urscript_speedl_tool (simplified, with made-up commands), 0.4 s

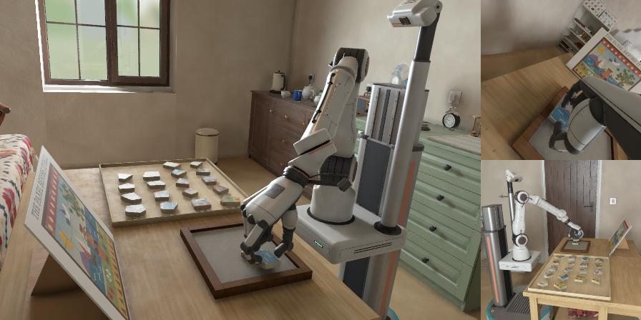R 95 484 785, -3 100 -2, -80 -3 -60, 24, tips 24 36 155, 24 98 157, 9 64 89, -14 61 80, -31 59 72. Base. Camera 529, 2 30 96, 100 -7 0

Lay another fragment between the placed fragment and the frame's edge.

speedl(in_tool([-0.001, 0.001, 0.003, 0.02, -0.05, 0.02]), a=5)
rq_move(238)
set_thumb([0.000, 0.000, 0.000])
set_index([0.000, 0.000, 0.000])
set_middle([0.000, 0.000, 0.000])
set_ring([0.000, 0.000, 0.000])
set_little([0.000, 0.000, 0.000])
set_base([0.000, 0.000, 0.000])
